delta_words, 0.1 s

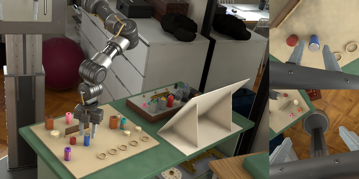R -385 416 1298, 0 100 0, -94 0 -34, 110. L -92 859 1223, 0 100 1, 97 0 -25, 41. Base. Camera 925, 6 46 89, 99 -12 0

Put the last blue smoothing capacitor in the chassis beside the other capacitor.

R right 0 L left 1 down 16 near 1 tipaway 0 B500500500
